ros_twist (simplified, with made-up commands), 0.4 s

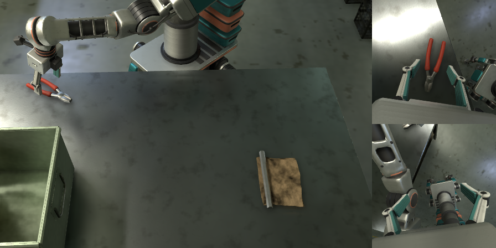R 415 57 278, 0 0 -100, 0 -100 0, 144. L 719 77 51, 8 -26 -96, -96 -29 0, 82. Camera 1023 1064 1083, -42 -42 -81, -73 68 2

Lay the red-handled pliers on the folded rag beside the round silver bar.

right_twist: {linear: {x: 0.000, y: 0.000, z: 0.000}, angular: {x: 0.00, y: 0.00, z: 0.00}}
right_gripper: {position: 0.144}
left_twist: {linear: {x: 0.005, y: 0.004, z: -0.048}, angular: {x: 0.02, y: -0.01, z: 0.00}}
left_gripper: {position: 0.082}
